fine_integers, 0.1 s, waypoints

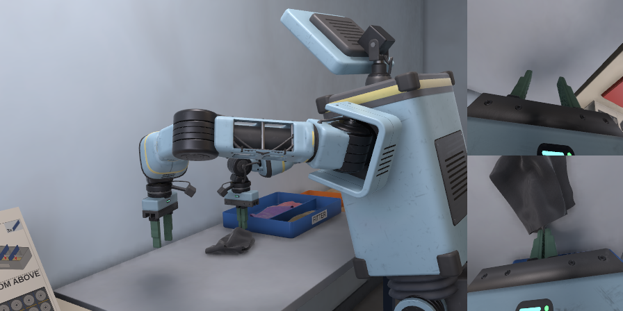R 541 -47 61, -1 -1 -100, 100 6 -1, 2. L 499 369 134, 0 0 -100, -28 96 0, 51. Base. Camera -451 1272 534, 60 -78 -14, -79 -60 -5
54095,-4675,6065,-21512,-22858,150,212,49870,36902,13409,-4471,31051,30,5117,0,0,0

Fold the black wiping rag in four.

53090,-5050,8065,-21309,-23080,-7,186,49854,36869,13334,-4471,31056,34,5117,3,1,0
